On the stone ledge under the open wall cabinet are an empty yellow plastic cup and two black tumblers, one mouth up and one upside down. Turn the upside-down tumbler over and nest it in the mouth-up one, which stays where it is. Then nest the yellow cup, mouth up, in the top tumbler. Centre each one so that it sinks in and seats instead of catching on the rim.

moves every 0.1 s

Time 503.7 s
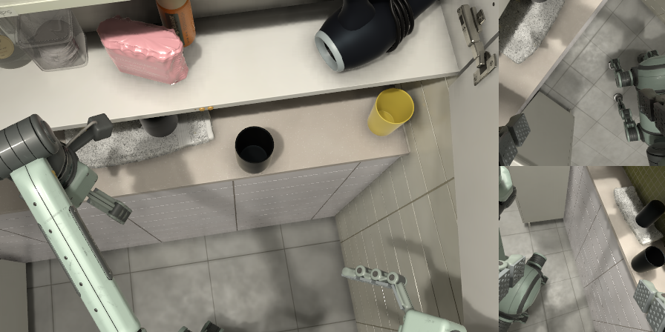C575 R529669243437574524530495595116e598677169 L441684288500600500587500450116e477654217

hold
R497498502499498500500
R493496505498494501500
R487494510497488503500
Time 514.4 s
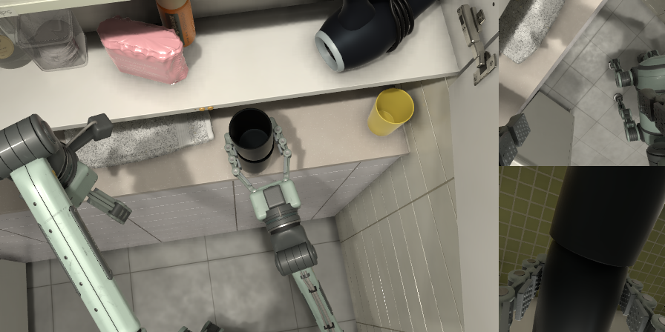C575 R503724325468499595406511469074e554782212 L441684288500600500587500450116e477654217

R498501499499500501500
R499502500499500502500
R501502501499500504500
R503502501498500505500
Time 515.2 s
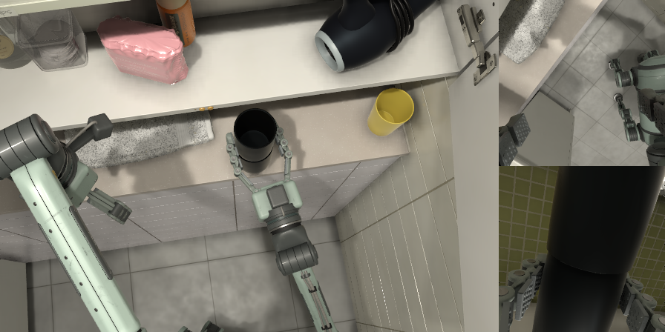C575 R504726325468499595405501468074e551784211 L441684288500600500587500450116e477654217

hold
R500502501499500500500
R500502501
hold
R500502500
R500501500
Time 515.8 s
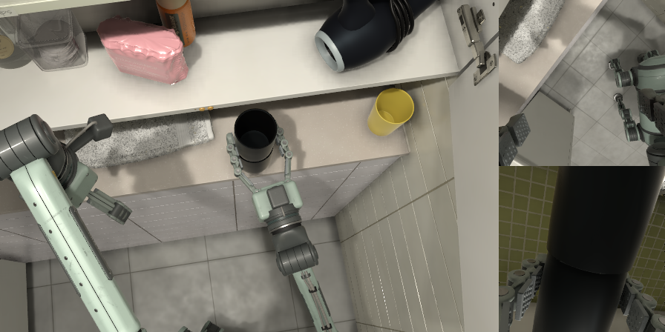C575 R504726325468499595405501468074e551784211 L441684288500600500587500450116e477654217

R500500500499500500532
hold
hold
hold
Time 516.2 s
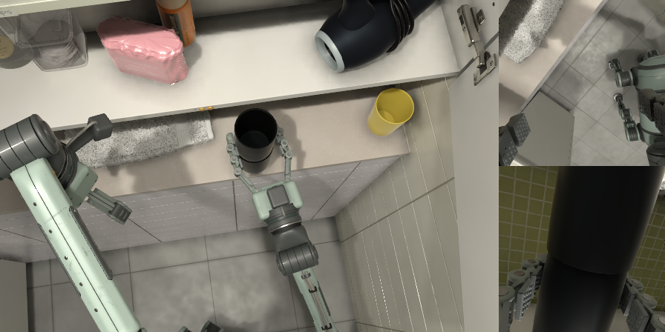C575 R504726325468499595405500468075e551784211 L441684288500600500587500450116e477654217

hold
hold
hold
hold
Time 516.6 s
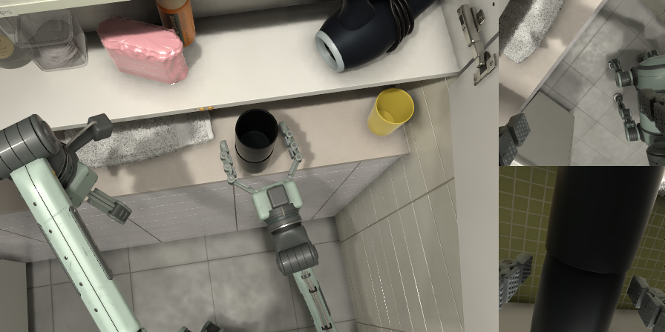C575 R504726325468500595405500468106e551784211 L441684288500600500587500450116e477654217

hold
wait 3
R503500493
R506500484501501499500
R511499473501502499500
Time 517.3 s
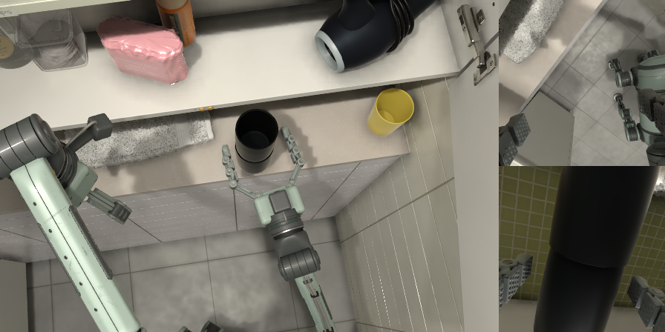C575 R505726322469499595405501469106e552786210 L441684288500600500587500450116e477654217

R516498465501504497500
R521498464504509487500
R523499468506513476500
R522500478506515466500
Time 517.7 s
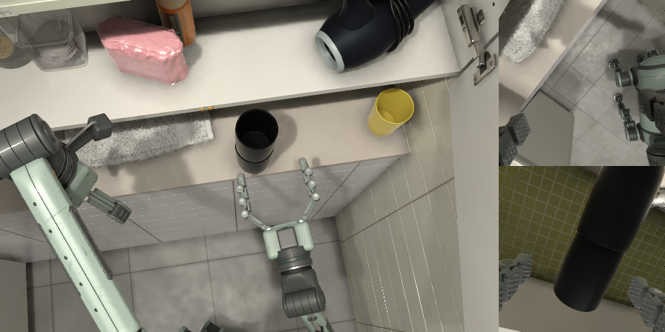C575 R514725307481499598404521482106e559791203 L441684288500600500587500450116e477654217

R520501488506516459500
R518502495504516456500
R516503499501515456500
R516504502498515457500
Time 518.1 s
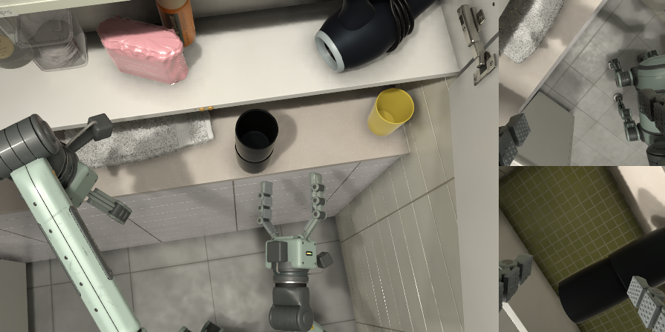C575 R522726303504498600436577505106e571783204 L441684288500600500587500450116e477654217

R515506505496516457491
R514506507493515458500
R515506509491515459500
R516507510489515459500
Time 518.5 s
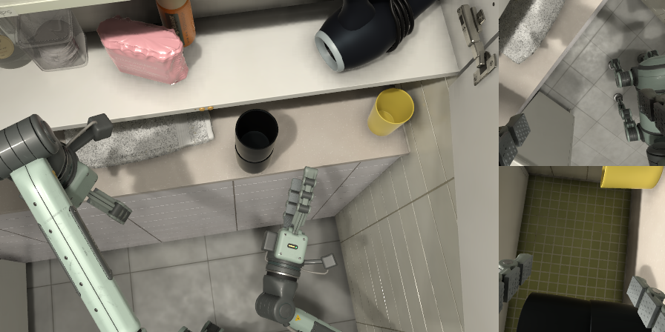C575 R529728306527497596499600504103e578769209 L441684288500600500587500450116e477654217

R516509511486514460500e505464514
R516509513484514461500e504464513
R518509514482514462500
R520511515480513463500
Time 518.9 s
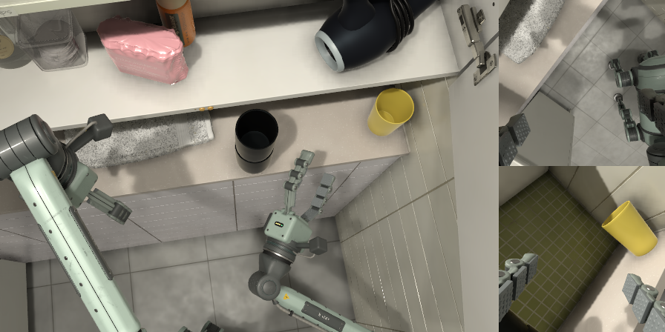C575 R537732312546496589555580475097e580754215 L441684288500600500587500450116e477654217

R523512516479513464500
R526512518478512465500
R529512519478510467500
R533512518480508473500
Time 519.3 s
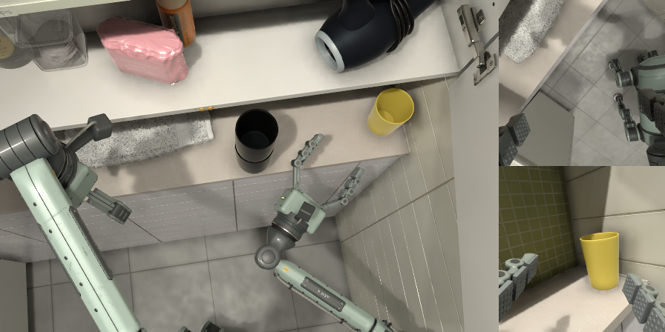C575 R548738319560495580578528444097e579743218 L441684288500600500587500450116e477654217

R533511516483506479500
R526508512489503487500
R517504507495501494500e506492497
R508502503e504494498
